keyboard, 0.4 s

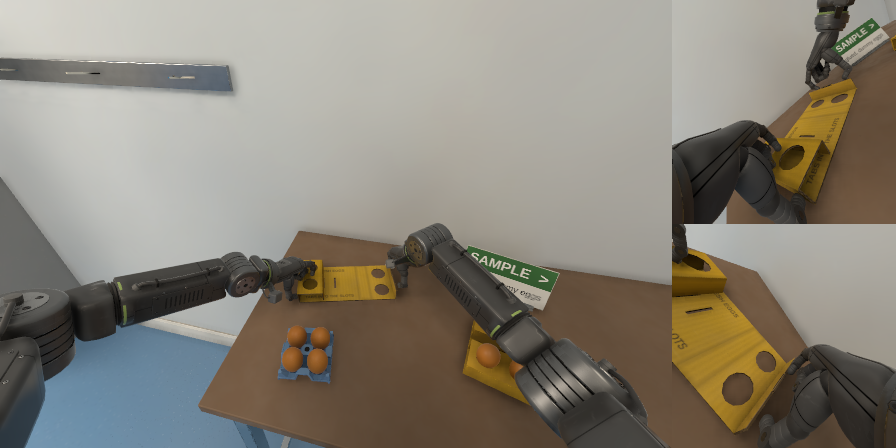R 157 541 530, 0 100 -3, -20 3 98, 39, tips 16 4 96, 12 75 96, 5 37 63, -8 33 55, -18 33 51. L -78 544 500, 31 94 14, -54 30 -78, 39, tips 12 -4 96, 12 -74 97, 5 -37 62, -8 -34 55, -18 -33 50. Base. Camera 570, 0 58 82, 100 0 0

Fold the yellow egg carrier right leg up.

R> a18 f16 s11 x1 L> x2 thumb 1 0 -1 index 1 0 0
